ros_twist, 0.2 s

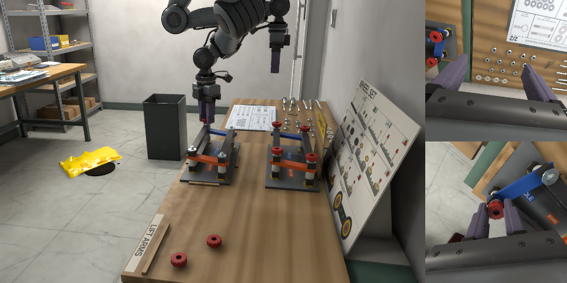R 71 81 898, 0 -1 -100, 79 -62 1, 28. L 292 262 1049, 0 0 -100, 0 100 0, 94. Base. Camera 298 -998 1267, -17 91 -38, 98 19 -1

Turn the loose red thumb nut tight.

right_twist: {linear: {x: 0.000, y: 0.000, z: 0.000}, angular: {x: 0.04, y: 0.01, z: -1.12}}
right_gripper: {position: 0.020}
left_twist: {linear: {x: 0.000, y: 0.000, z: 0.000}, angular: {x: 0.00, y: 0.00, z: 0.00}}
left_gripper: {position: 0.094}
cmd_vel: {linear: {x: 0.000, y: 0.000}, angular: {z: 0.00}}
